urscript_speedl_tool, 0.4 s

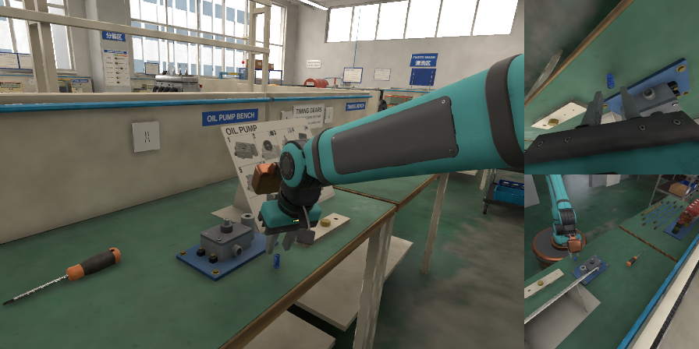R 47 337 609, -17 91 37, -91 0 -41, 31. Camera 390, 1 28 96, 100 -4 0

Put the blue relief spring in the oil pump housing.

speedl(in_tool([0.015, -0.001, 0.033, 0.00, 0.00, 0.00]), a=5)
rq_move(184)
